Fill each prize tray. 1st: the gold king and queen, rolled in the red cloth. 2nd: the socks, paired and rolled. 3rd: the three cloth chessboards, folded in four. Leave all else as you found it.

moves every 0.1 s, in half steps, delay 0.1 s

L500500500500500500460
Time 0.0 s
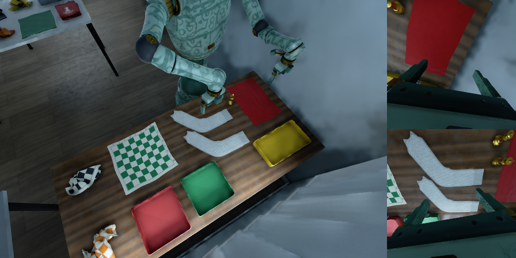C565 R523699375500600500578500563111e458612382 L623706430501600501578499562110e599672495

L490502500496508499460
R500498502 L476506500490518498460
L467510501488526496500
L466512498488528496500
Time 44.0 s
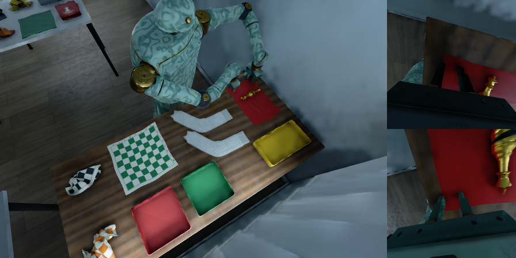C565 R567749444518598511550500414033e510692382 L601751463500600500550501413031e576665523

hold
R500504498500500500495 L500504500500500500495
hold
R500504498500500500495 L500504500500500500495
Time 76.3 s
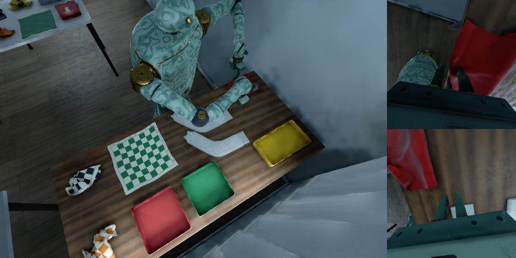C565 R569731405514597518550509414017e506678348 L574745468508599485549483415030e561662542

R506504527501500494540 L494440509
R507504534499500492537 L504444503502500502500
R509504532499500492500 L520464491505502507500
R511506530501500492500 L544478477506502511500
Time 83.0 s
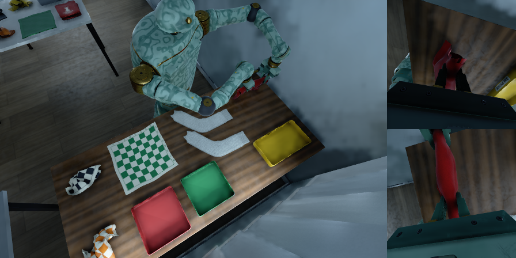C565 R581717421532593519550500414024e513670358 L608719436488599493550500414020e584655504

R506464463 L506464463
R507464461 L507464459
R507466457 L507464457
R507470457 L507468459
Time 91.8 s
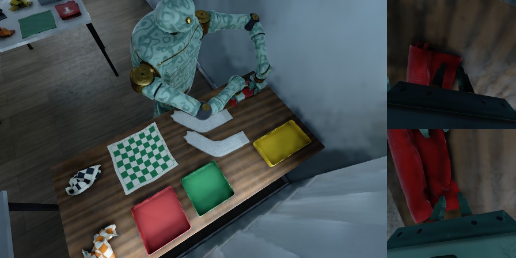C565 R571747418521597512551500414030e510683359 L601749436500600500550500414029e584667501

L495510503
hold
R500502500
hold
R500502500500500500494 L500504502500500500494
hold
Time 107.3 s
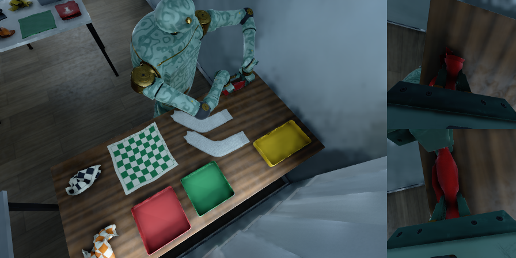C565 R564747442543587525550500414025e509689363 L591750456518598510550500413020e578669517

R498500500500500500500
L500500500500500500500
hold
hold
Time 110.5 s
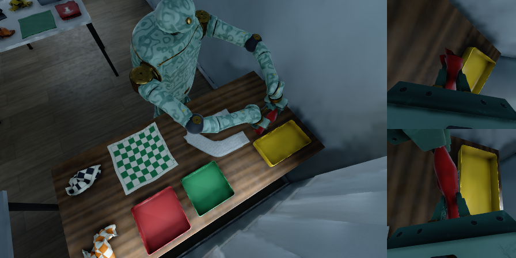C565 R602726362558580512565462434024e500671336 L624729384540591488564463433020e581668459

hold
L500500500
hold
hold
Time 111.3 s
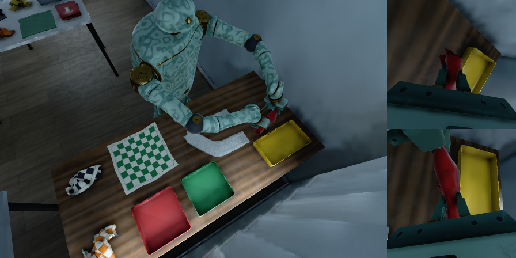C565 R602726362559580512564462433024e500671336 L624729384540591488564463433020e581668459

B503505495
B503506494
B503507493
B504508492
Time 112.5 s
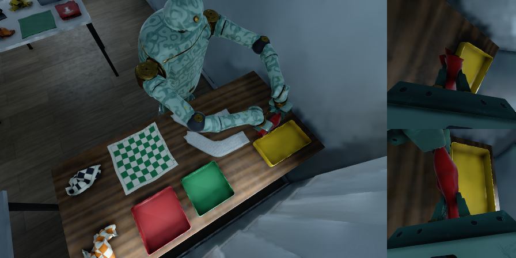C565 R605726357559580507560463429025e502671338 L629729377539591486559463428020e591668455

B504507493
B503506494
B502504495
B502503496
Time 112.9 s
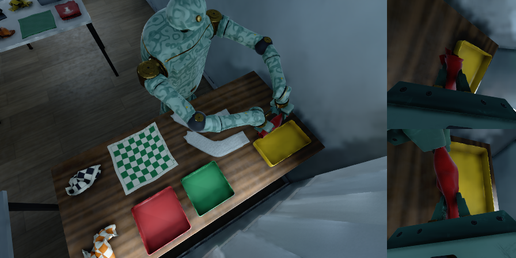C565 R606726355559580506558463428024e503671339 L630729375539591485558463427020e595668453

B501502497
hold
B500501499
B501502498
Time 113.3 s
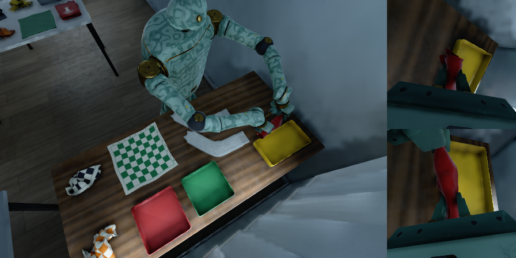C565 R606726355559580506557462427024e503671339 L630729374539591484557463427020e595668453

B502504497
B503505495
B503506494
B503507493
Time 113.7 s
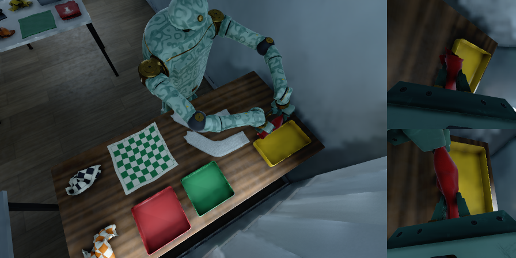C565 R607726354559580505557463427024e503671339 L631729372539591484556463426020e598668452

B504508492
B504508491
B505509490
B505509490
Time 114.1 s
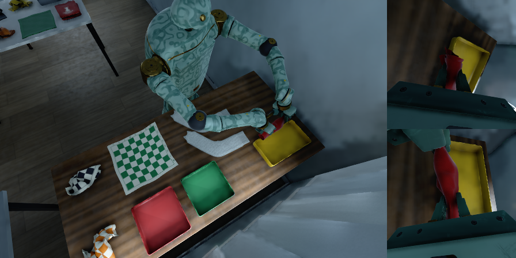C565 R608726352560580503555462425024e504671340 L633729370538591483554463425020e601668450

B505509490
B504509491
B504509491
B504508492
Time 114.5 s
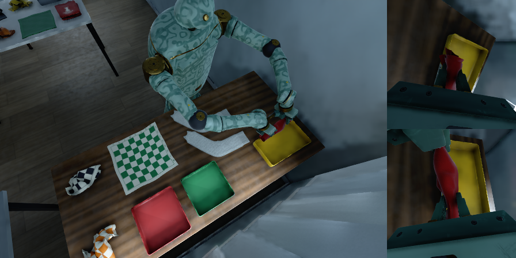C565 R609726350560580502553463424024e504671341 L634729367538591482552463423020e604668448

B504507493
B503506494
B502504495
B501503496
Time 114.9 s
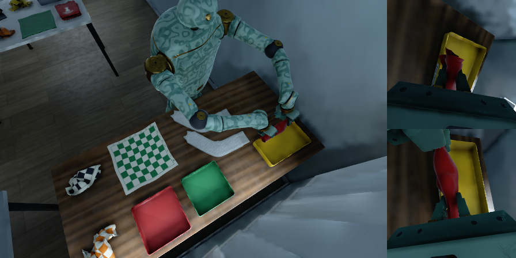C565 R610726348560580500551462423024e505671341 L636729365537591481551463422020e607668447

hold
B501501499
B501502498
B502504496
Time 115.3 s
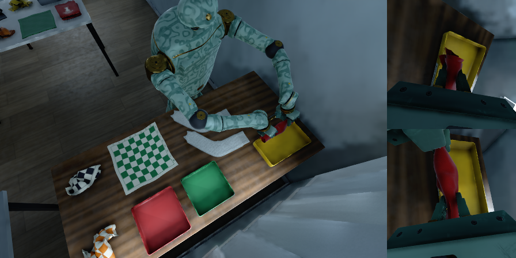C565 R610726348560580500551462422024e505671342 L636729364537591481550463422020e608668446

B503506494
B504507493
B504508492
B504508491
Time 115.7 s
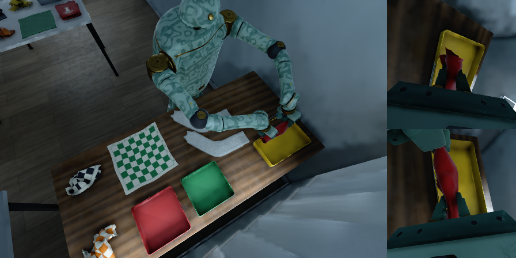C565 R611726346560580499549462422024e506671342 L637729362537591480549463421020e610668445

B504508491
B503507493
B503505495
B502503497
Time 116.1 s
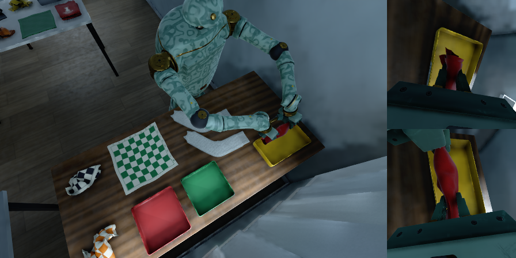C565 R611726344560580498547463420024e506671343 L638729360536591479547463420020e613668443

hold
hold
R506504487498500500500 L506502487498500500500
R515510474496502497500 L516508474496500497500
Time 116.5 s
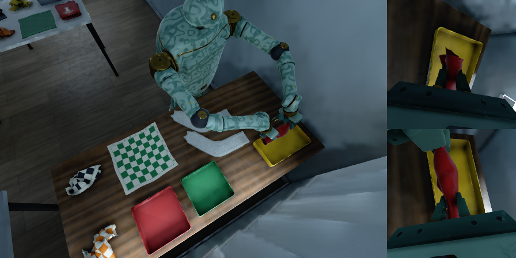C565 R612727343560580497547462420024e507672343 L638729359536591479546463420020e613669441

R517516472496502497500 L519516471494500497500
R514518476494502497500 L514518476494500497500
R511524482 L511522482
R509528485 L511526486
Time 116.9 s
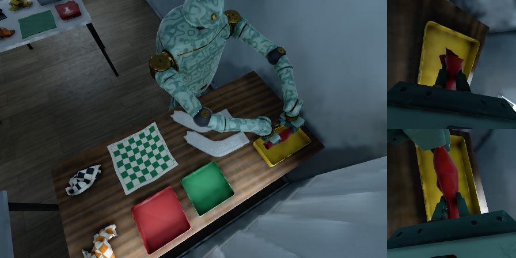C565 R615731338561579494546459421024e510675347 L642733353538590476546460421020e609672436

R506534487 L508532489
R506534491500500500500 L505534493
R500532498504500503500 L500534498502500500500
R497532506506500503500 L495534507506500503500
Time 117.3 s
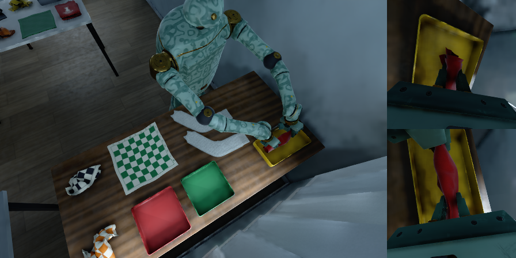C565 R617739336560580496546461421024e513679351 L643741351537590477546461421020e604676432

R491532515506500503500 L491530515508500503500
R488530520508500503500 L491528519508500503500
R490516512 L491518515
R495504505502500502500 L495504505502500502500
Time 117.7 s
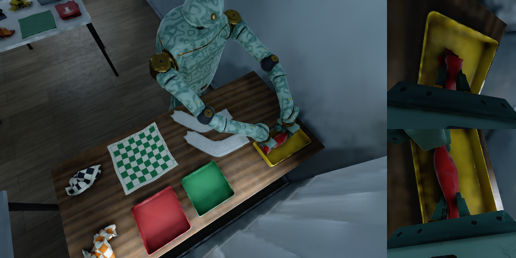C565 R615744339559581499547465419024e514682353 L642747354535592481547465419020e603678432

L500498502
hold
hold
hold
R500500500500500500520 L500498500500500500522
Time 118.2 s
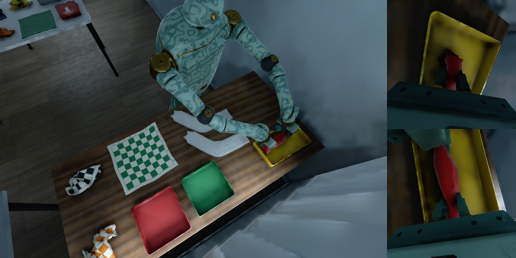C565 R615745339558581499547466419024e514682353 L641747354535592481547466419020e603678432

hold
hold
hold
hold
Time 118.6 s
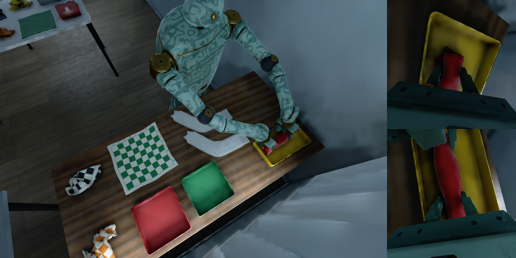C565 R615745339558581500547466419044e514682353 L642747354535592482547466419042e603678432

hold
hold
hold
R498496502
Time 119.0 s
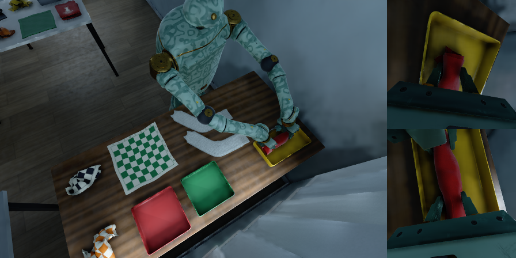C565 R615745339558581500547466419044e514682353 L642747354535592482547466419042e603678432

hold
hold
hold
R488482502 L491480505
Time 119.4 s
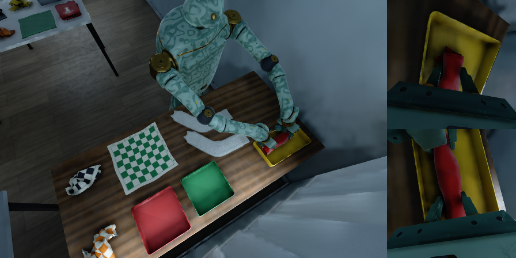C565 R615744339558581500547466419044e513682352 L642747354534592482547466419042e602678432

R475464502 L484460510
R469456501 L482450511
R469456501 L480452511e527472521
R469458501 L482454511e523470518
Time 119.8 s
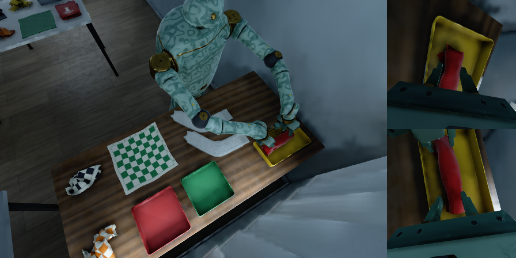C565 R610738339558581499547465419044e508678346 L638739356535592481547466419042e607675436

R471462501 L484458511
R484474501 L489472506
hold
hold
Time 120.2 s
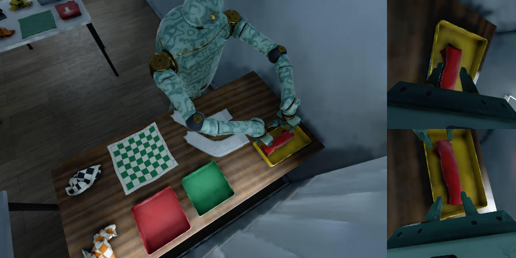C565 R605731339558581499547465419044e502674340 L636732357535592481547466419042e611670439

hold
hold
B498495497
B495487494
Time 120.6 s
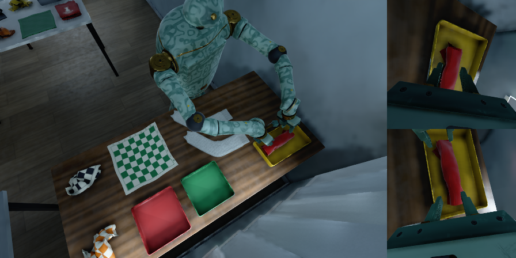C565 R605731339558581499547466419044e502674340 L636732357535592481547466419042e611670439

B492478490
B489470485
B486462481
B483456479
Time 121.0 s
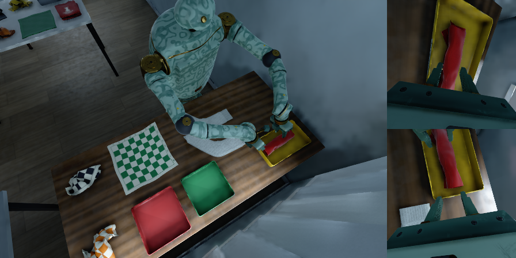C565 R590731331558582497544466417044e490674336 L621732348534592480544466417042e602670432

B481451477
B480449475
R498498502 B480448475
B480448475
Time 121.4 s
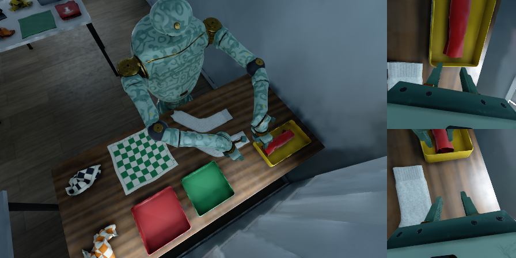C565 R559731316558581493538466414044e460674329 L591732331532592478538466414042e579670417

B481450476
B482454477
B485460480
B487466484
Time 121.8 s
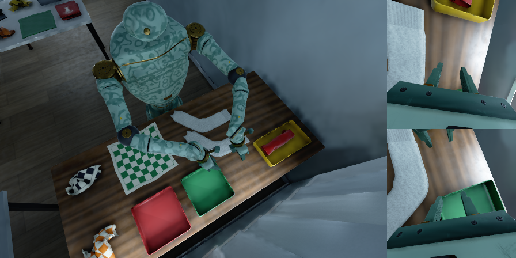C565 R524731302557581489531466412044e423674322 L558732315531592475531466411042e549670399

B490474488
B494483492
B498492496
hold
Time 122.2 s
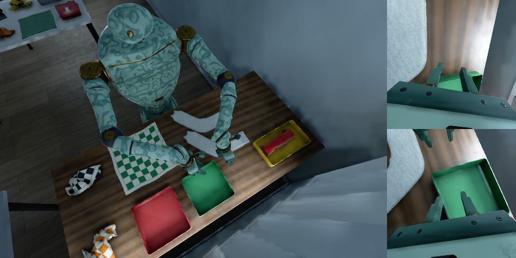C565 R512731298557581487529466411044e411674321 L546732310530592475529466411042e539670395

hold
hold
hold
hold
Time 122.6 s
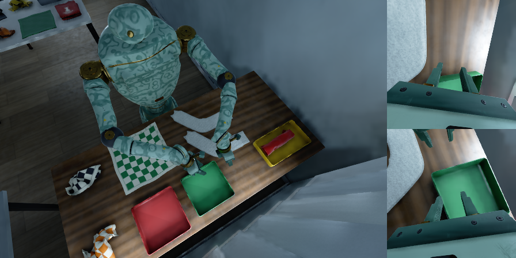C565 R512731298557581487529466411044e411674321 L546732310530592475529466411042e539670395

hold
hold
hold
R494500511499494504496 L506498511497486504497
R490500523498488510500 L514500523495474507497
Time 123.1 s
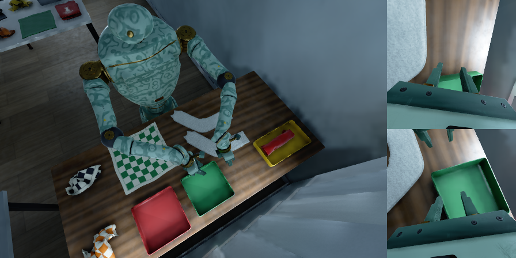C565 R512732299556582488531466411041e411674321 L547732310530592475533466412039e540670395

R489500529496486512500 L520500528492470511500
R489500531496488510500 L520500528494468511500
R487502530498488510500 L518502527494468509500
R487500530498486512500 L516502525494468509500
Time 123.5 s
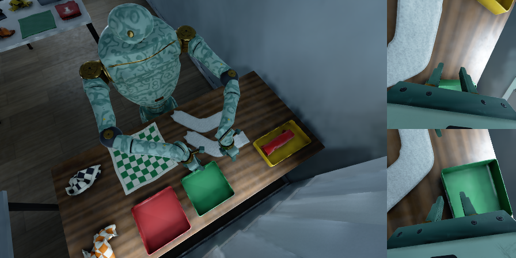C565 R510732305550586491542467416040e411671320 L551733316529593477555465424039e544670400

R489500531498486512500 L518502527494468511500
R491502531496486510500 L518502527494470511500
R490502533496486510500 L518504527494470509500
R490502533498488512500 L518504527494468509500
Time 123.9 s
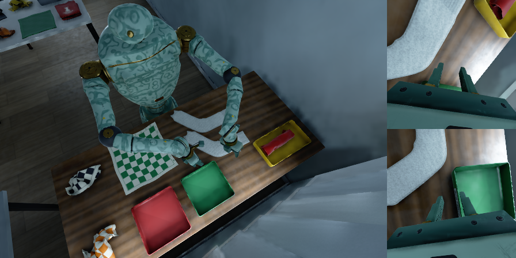C565 R508732311545589494552468421040e412669320 L555733321527594479571466439039e547671403

R490502533498488512500 L518504527492468509500
R490502533498486512500 L518504527492470509500
R490502533498486510500 L516504527494470511500
R490502533498488510500 L516504525494470511500
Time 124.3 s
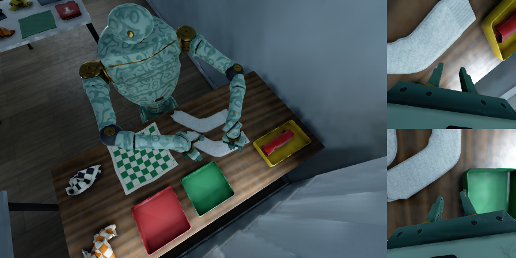C565 R506733318538593496562472427040e414667320 L558734327525595480586469459039e551671408

R490504535496488512500 L518504525494468509500
R492504535496486512500 L518504527494468509500
R492502533498488512500 L518504527494470511500e514494523
R492504535500488512500 L516506527494470511500
